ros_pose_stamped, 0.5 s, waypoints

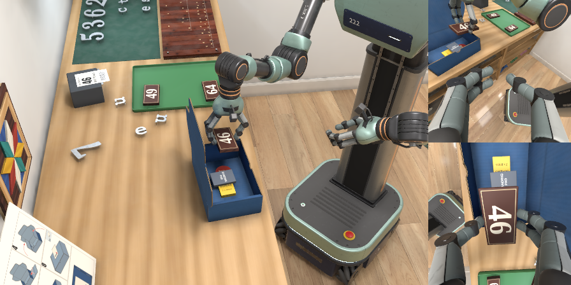R 606 -170 940, 14 4 -99, 83 -56 9, 54, tips 0 -35 145, 12 36 146, -12 36 146. L 436 95 1017, 0 -82 -57, -99 -8 11, 22, tips 0 20 145, 12 -19 147, -12 -19 146. Base. Camera 1411 553 1957, -52 -50 -69, -69 72 0
right_pose: {position: {x: 0.6062, y: -0.1700, z: 0.9405}, orientation: {x: 0.879, y: 0.471, z: 0.071, w: 0.013}}
right_gripper: {position: 0.0536}
right_thumb: {thumb_x: 0.0000, thumb_y: -0.0346, thumb_z: 0.1450}
right_index: {index_x: 0.0115, index_y: 0.0360, index_z: 0.1464}
right_middle: {middle_x: -0.0115, middle_y: 0.0361, middle_z: 0.1463}
left_pose: {position: {x: 0.4360, y: 0.0947, z: 1.0169}, orientation: {x: 0.667, y: -0.583, z: 0.307, w: 0.348}}
left_gripper: {position: 0.0216}
left_thumb: {thumb_x: 0.0000, thumb_y: 0.0197, thumb_z: 0.1452}
left_index: {index_x: 0.0115, index_y: -0.0190, index_z: 0.1471}
left_middle: {middle_x: -0.0115, middle_y: -0.0188, middle_z: 0.1465}
base: {forward: 0.0000, left: 0.0000, turn_left: 0.000}

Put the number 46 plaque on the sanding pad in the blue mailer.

right_pose: {position: {x: 0.6591, y: -0.1189, z: 0.9296}, orientation: {x: 0.881, y: 0.473, z: 0.009, w: -0.002}}
right_gripper: {position: 0.0386}
right_thumb: {thumb_x: 0.0000, thumb_y: -0.0262, thumb_z: 0.1434}
right_index: {index_x: 0.0115, index_y: 0.0286, index_z: 0.1454}
right_middle: {middle_x: -0.0115, middle_y: 0.0286, middle_z: 0.1454}
left_pose: {position: {x: 0.4353, y: 0.0943, z: 1.0173}, orientation: {x: 0.667, y: -0.583, z: 0.307, w: 0.348}}
left_gripper: {position: 0.0219}
left_thumb: {thumb_x: 0.0000, thumb_y: 0.0200, thumb_z: 0.1452}
left_index: {index_x: 0.0115, index_y: -0.0196, index_z: 0.1470}
left_middle: {middle_x: -0.0115, middle_y: -0.0191, middle_z: 0.1466}
